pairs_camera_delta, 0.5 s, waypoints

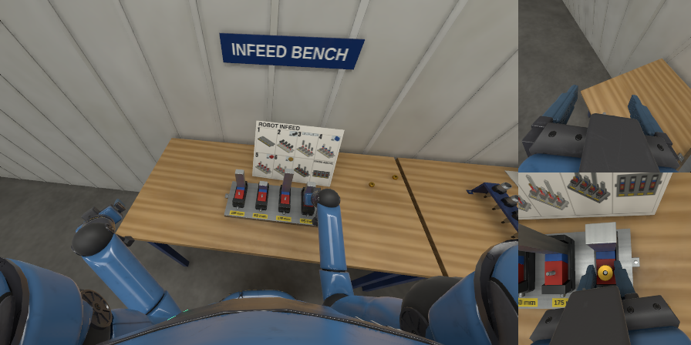R 232 122 867, -1 13 99, 100 0 1, 35. L -517 137 632, -56 -9 82, 68 -61 40, 94. Base. Camera 851, 0 -61 -80

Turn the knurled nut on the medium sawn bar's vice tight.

R: position x=+0 y=+0 z=+0 rotation rx=+0.2 ry=-34.5 rz=-45.0 | L: position x=+0 y=+0 z=+0 | base forward=+0 left=+0 turn_left=+0.0
